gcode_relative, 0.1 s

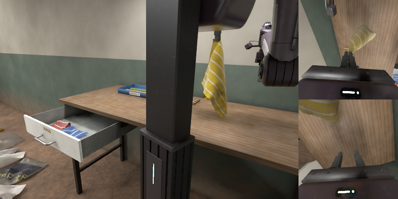R 397 -111 1068, 0 0 -100, 100 -3 0, 37. L 325 91 1251, 34 9 -94, -94 -1 -34, 2. Base. Camera -515 -378 1202, 62 73 -28, 76 -65 0

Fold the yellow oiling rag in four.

T2 G91 G1 X0.0 Y0.0 Z0.0 A0.0 B0.0 C0.0 S0.0
